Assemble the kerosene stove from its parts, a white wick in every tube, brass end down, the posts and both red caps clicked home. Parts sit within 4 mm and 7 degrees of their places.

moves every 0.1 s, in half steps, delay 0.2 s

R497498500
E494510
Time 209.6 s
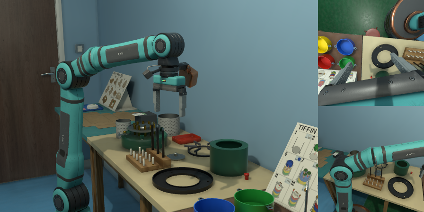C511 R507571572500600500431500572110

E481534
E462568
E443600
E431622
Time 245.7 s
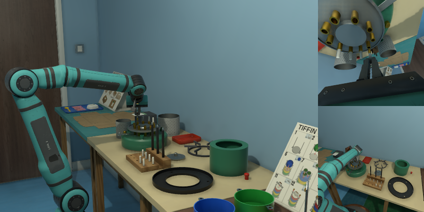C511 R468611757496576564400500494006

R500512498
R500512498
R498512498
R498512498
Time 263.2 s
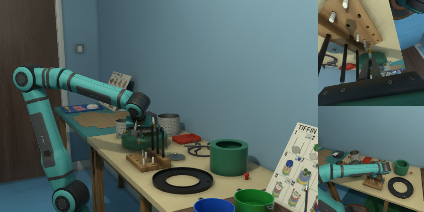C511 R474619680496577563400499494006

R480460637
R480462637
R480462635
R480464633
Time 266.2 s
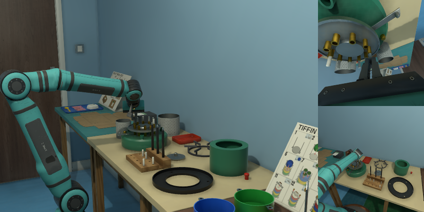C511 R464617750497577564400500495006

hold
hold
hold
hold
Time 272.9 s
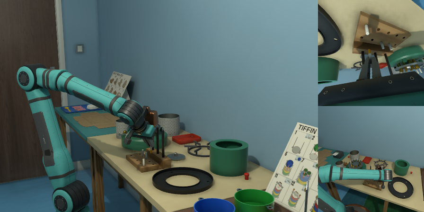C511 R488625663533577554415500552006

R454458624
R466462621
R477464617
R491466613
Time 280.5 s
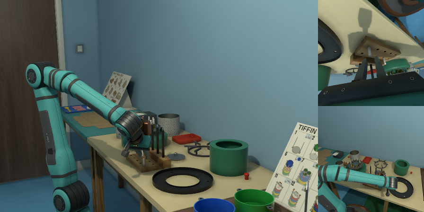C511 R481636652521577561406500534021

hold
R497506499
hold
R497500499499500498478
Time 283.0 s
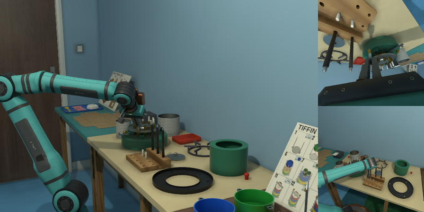C511 R473611699521577560406500534007

R481474609
R481478609
R482486610
R483498608
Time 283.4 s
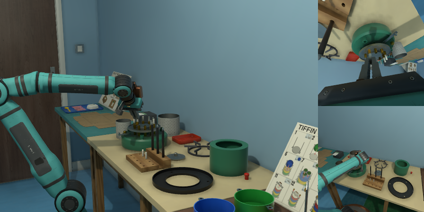C511 R470607718522577560406500534007

R486516592
R489530570
R492534543
R497530520
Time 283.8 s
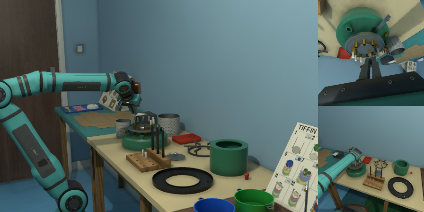C511 R467606736522577560406500534007

R498520507
hold
hold
hold
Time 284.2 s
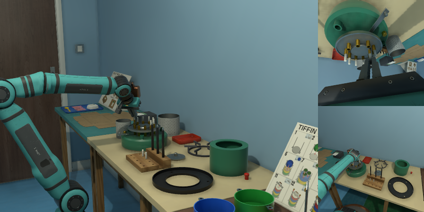C511 R466611741522576561406500534007

hold
R500502500
R502506499
R502510499
R500512500
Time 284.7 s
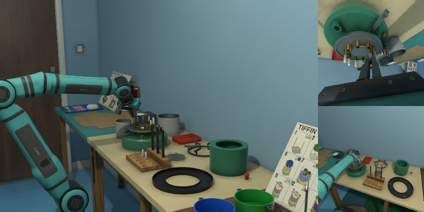C511 R466612741522576561406500534007

R499514498
R499514498
R499514498
R500514500
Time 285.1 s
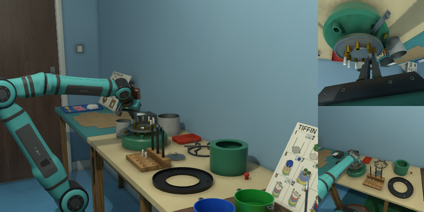C511 R466614741522576561406500534007

R500512500
R500512500
R499512498
R499512498
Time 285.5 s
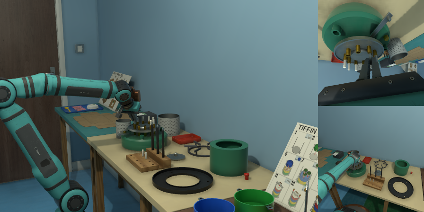C511 R466617741522576561406500534007

R497510499
hold
hold
hold
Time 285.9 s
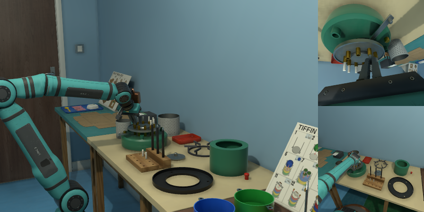C511 R466619741522576561406500534007

R500498500500500500515
hold
hold
hold
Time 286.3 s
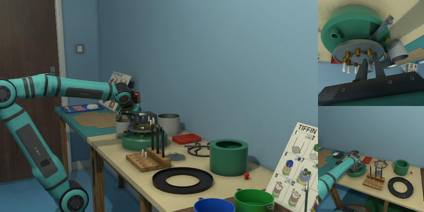C511 R466619741522576561406500534022

R499496498
R499482498
R501466497
R502444489
R505434473500502500500
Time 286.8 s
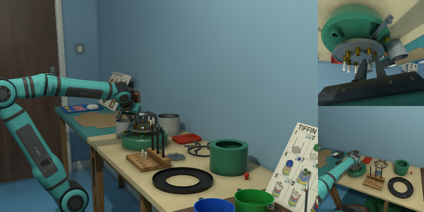C511 R466617741522576561406500534022

R513444440500506500500
R519466410500510500500
R524494391500512500500
R525514386500512500500
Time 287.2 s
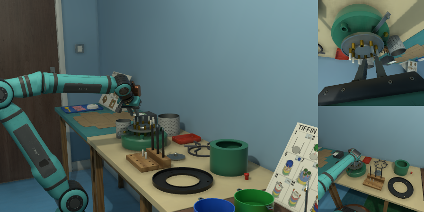C511 R467608735523576560406500535022

R526528384498512501500
R527534384498512501500
R525538384497512499500
R526544384497512499500
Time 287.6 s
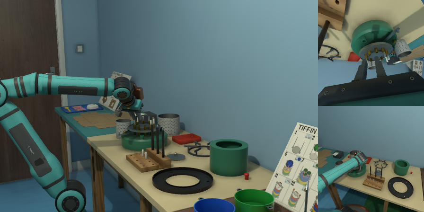C511 R471610717527576559409500541022

R525552386498512501500
R527560388498512501500
R522568400500510500500
R518570420500508500500
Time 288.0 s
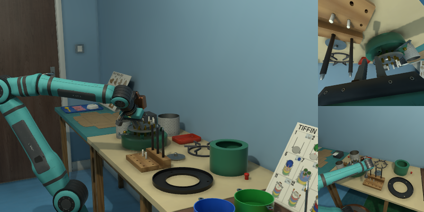C511 R476617698531576557412500547022

R511566446498506501500
R507554468
R501538483
hold
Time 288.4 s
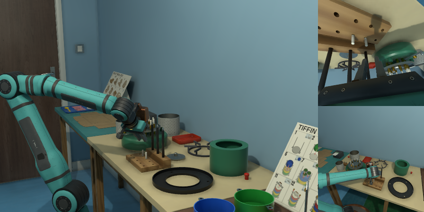C511 R479628685533576556414500551022

hold
hold
hold
R499512498
R499524498
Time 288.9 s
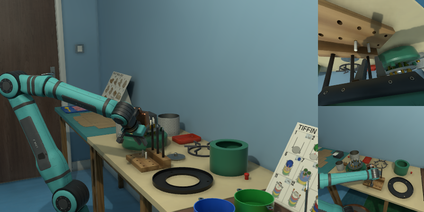C511 R479632684533577555414500552022

R499538498
R501544497
R502540499
R500530500
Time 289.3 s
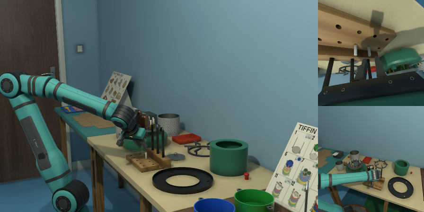C511 R479636684533577555414500552022

R499516498
R499506498
hold
hold
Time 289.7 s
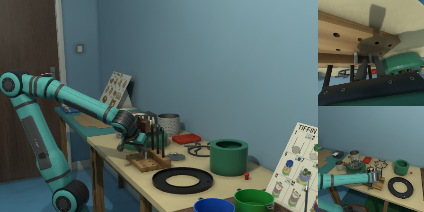C511 R479642684533577555414500552022

R499498498500500500478
hold
hold
hold
R499490498
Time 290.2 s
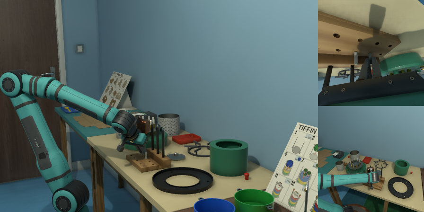C511 R479642684533577555414500552007

R499474498
R500450504
R500426516
R501410541
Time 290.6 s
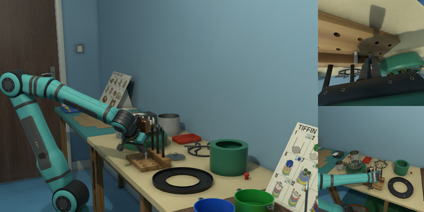C511 R479640684533577555414500552006

R500406570
R503410594502500499500
R501418607
R502426611
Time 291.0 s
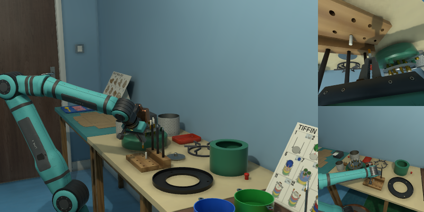C511 R479627690533577554414500552006

R503434613
R502438616
R503444617
R502456616
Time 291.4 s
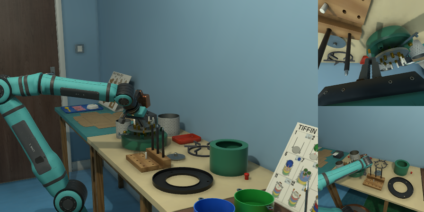C511 R479614708533577554415500552006

R501482602
R502508581
R501524551
R499528526
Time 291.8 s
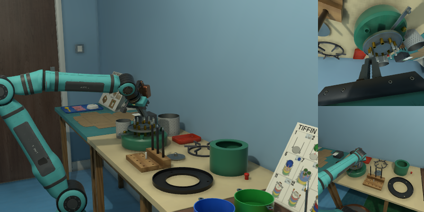C511 R480607727533577554415500552006

R499520510
hold
hold
hold
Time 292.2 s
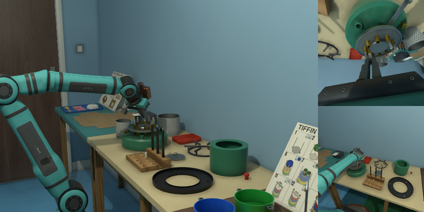C511 R480611734533576555414500552006

hold
R499502498
R500506500
R500510500
R500512500
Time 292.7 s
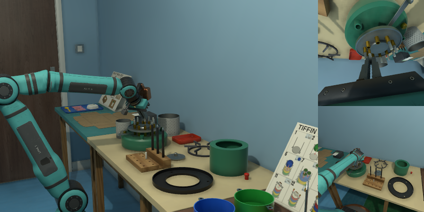C511 R480612734533576555414500552006

R499514498
R499514498
R499514498
R500514500
